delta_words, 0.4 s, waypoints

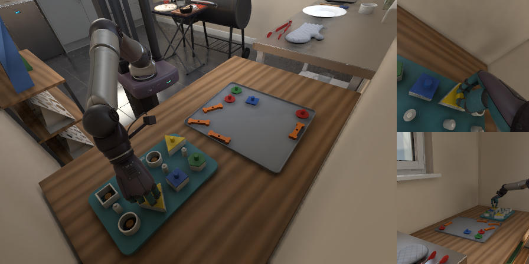R -164 494 244, 0 100 1, 60 0 -80, 8, tips 15 34 125, 24 57 127, 6 56 125, -10 42 57, -22 42 51. Base. Camera 564, -5 72 69, 100 7 0

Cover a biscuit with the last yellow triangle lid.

R down 3 close 8t500501499i500499499m500500499r500500499l501500500 B500500500
